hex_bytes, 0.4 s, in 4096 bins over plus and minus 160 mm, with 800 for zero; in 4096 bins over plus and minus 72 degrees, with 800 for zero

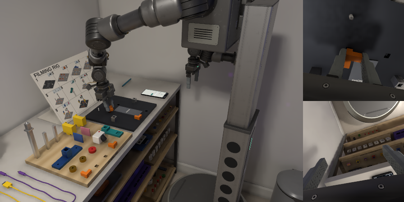R 234 606 1334, 0 100 0, -51 0 -86, 110. L -240 660 1150, 15 99 6, 41 -11 90, 29. Base. Camera 703, -1 48 88, 100 2 0

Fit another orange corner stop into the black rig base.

8008008008008008000008227E2811800800800FFB800800800
